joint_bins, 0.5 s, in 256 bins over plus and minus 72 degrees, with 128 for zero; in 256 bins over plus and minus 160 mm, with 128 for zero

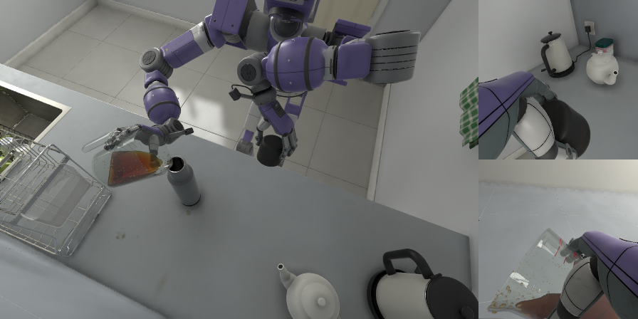R joints 79 53 -67 101 103 60 -16, 640 -210 303, 91 37 16, 4 -47 88, 96, tips 15 -17 121, 21 111 121, 4 109 125, -12 108 121. L joints 158 17 -111 119 98 -105 172, 440 88 244, 29 2 -96, -22 -97 -9, 65, tips 15 -7 124, 21 -86 125, 4 -88 125, -12 -82 121. Torso joints 406. Camera 814 129 835, -45 -16 -88, -38 92 2

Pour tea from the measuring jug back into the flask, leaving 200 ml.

131 129 125 128 126 129 128 255 128 128 128 128 128 128 128 128 128 128 128 128 128 128 128 128 128 128 128 131 128 128 128 128 128 128 128 128 128 128 128 128 129
